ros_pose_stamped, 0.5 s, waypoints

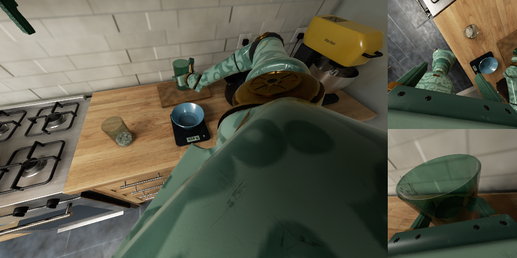R 497 -629 1022, 81 -47 -35, -51 -86 -1, 83. L 406 -78 1395, 0 0 -100, 0 -100 0, 110. Camera 76 -64 1456, 30 -51 -81, -86 -51 0
right_pose: {position: {x: 0.4972, y: -0.6294, z: 1.0224}, orientation: {x: 0.793, y: -0.217, z: 0.551, w: 0.147}}
right_gripper: {position: 0.0830}
left_pose: {position: {x: 0.4059, y: -0.0782, z: 1.3953}, orientation: {x: -1.000, y: -0.001, z: 0.000, w: 0.000}}
left_gripper: {position: 0.1100}

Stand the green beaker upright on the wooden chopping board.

right_pose: {position: {x: 0.4965, y: -0.6302, z: 1.0007}, orientation: {x: 0.793, y: -0.216, z: 0.549, w: 0.151}}
right_gripper: {position: 0.0728}
left_pose: {position: {x: 0.4047, y: -0.0775, z: 1.3956}, orientation: {x: -1.000, y: -0.001, z: 0.000, w: 0.000}}
